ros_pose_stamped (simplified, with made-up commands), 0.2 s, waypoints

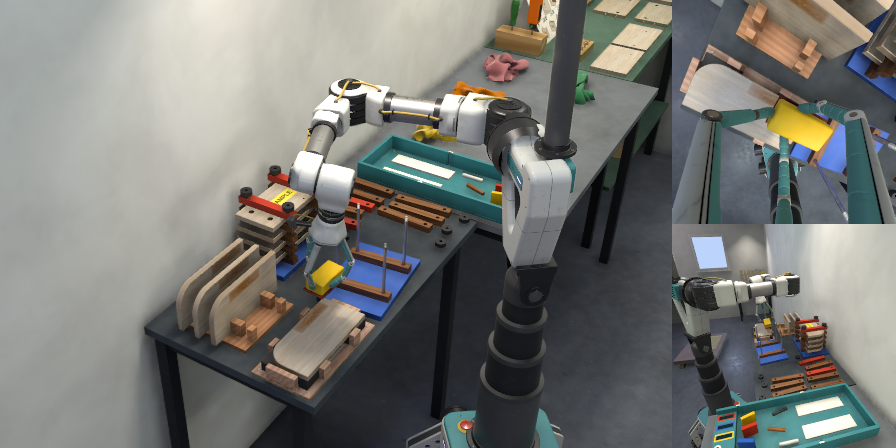R 492 -43 145, 14 -11 -98, -61 -79 0, 43, tips 0 -22 196, 27 15 198, -27 16 198. Base. Camera 608 1574 1437, -8 -82 -57, -100 10 0
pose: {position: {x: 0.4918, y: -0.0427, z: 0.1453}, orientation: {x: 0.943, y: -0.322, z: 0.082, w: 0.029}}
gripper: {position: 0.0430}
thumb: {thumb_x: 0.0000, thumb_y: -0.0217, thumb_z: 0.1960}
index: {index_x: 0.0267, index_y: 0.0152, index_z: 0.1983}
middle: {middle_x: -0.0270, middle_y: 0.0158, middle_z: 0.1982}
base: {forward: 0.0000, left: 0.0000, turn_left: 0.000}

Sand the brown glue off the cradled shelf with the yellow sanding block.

pose: {position: {x: 0.4920, y: -0.0427, z: 0.0932}, orientation: {x: 0.942, y: -0.324, z: 0.081, w: 0.029}}
gripper: {position: 0.0280}
thumb: {thumb_x: 0.0000, thumb_y: 0.0053, thumb_z: 0.1870}
index: {index_x: -0.0313, index_y: -0.0079, index_z: 0.1693}
middle: {middle_x: 0.0300, middle_y: -0.0082, middle_z: 0.1702}
